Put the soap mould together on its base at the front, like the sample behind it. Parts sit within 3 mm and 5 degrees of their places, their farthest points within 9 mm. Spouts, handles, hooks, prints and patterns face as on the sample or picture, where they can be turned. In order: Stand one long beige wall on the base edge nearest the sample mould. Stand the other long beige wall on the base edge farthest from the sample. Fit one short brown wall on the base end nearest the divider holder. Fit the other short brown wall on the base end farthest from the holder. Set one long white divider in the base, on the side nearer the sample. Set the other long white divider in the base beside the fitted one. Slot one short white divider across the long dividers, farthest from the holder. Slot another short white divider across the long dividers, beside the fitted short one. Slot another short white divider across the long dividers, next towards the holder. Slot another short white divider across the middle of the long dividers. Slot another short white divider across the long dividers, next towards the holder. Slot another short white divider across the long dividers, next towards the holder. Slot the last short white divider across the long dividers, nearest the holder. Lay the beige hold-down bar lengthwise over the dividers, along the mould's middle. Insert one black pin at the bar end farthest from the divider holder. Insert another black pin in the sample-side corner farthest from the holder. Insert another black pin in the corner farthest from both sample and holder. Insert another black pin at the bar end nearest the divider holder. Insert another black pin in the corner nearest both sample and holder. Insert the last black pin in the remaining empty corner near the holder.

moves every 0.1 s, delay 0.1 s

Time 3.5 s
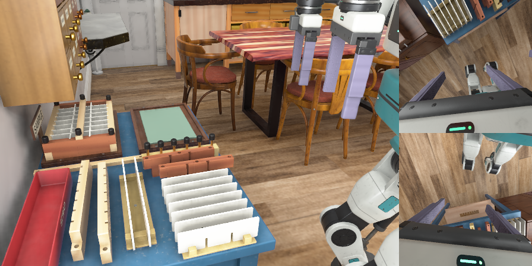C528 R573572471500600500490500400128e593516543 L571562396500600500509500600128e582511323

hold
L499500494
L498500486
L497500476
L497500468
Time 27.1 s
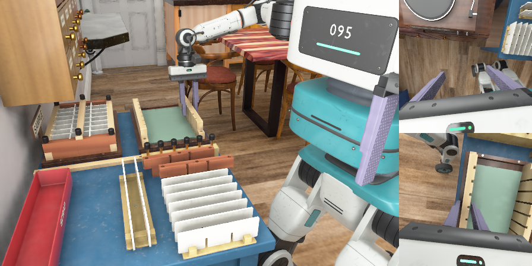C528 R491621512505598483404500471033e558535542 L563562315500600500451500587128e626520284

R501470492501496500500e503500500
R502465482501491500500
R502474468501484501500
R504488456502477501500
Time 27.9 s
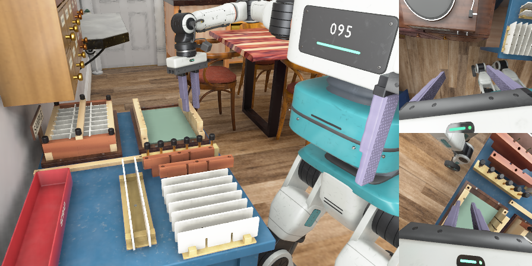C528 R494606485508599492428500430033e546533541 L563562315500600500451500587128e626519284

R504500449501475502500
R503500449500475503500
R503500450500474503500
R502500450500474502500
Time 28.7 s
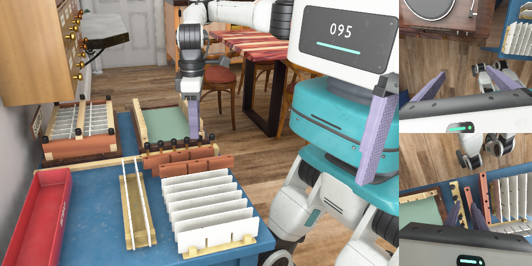C528 R498606441503600501498501400033e502531518 L563562315500600500451500587128e626520284

R501507460499480502500
R502511470499485501500
R501512483499491501500
R501510493
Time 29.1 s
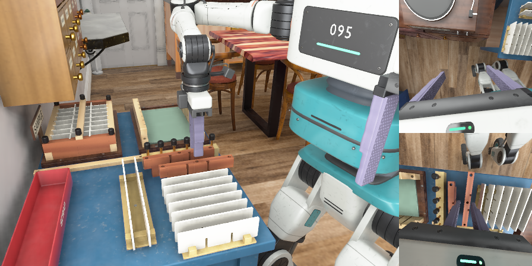C528 R499610426501600501525501403033e489531500 L563562315500600500451500587128e627519284

R500506499
R500502500
hold
hold
R499509500
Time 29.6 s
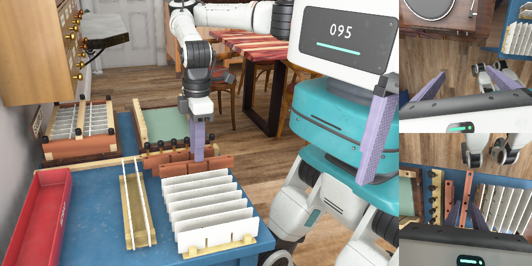C528 R499612425500600500527500404033e488532498 L563562315500600500451500587128e627519284

R499518501
R500523501500499500500
R500524500
R500520500
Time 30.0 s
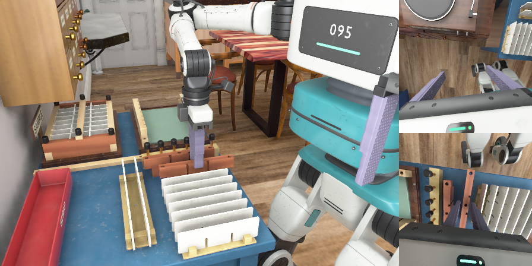C528 R499618425500600500527500404033e488535498 L563562315500600500451500587128e627519284

R500513500
hold
R500501500
hold
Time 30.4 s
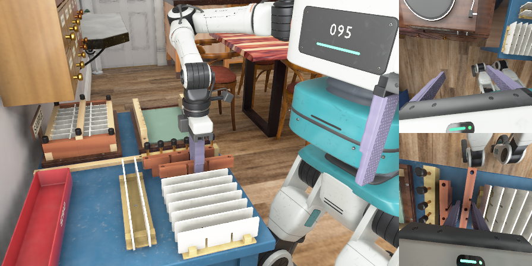C528 R499625425500600500527500404033e488538497 L563562315500600500451500587128e627519284

R500500500500500500476
hold
hold
hold
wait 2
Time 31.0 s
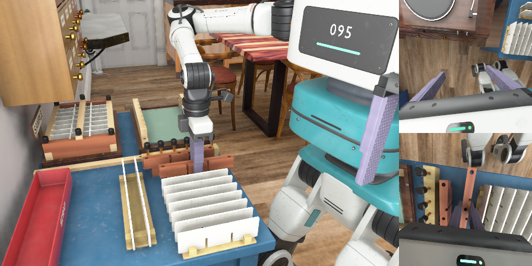C528 R499624425500600500527500404020e488538497 L563562315500600500451500587128e627519284

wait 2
R500492500
R500483500e500490502
R500469499e500483503
R500458500500501500500
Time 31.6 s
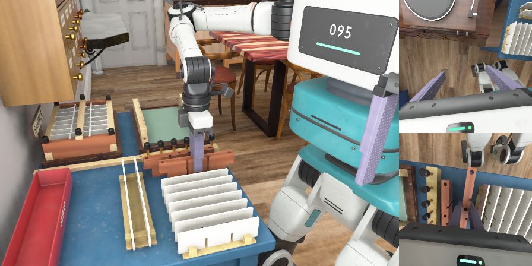C528 R499620425500600500527500404020e488536497 L563562315500600500451500587128e627519284

R498453503500507500500
R497456507500514500500
R495470513500524500500
R493487517500532500500
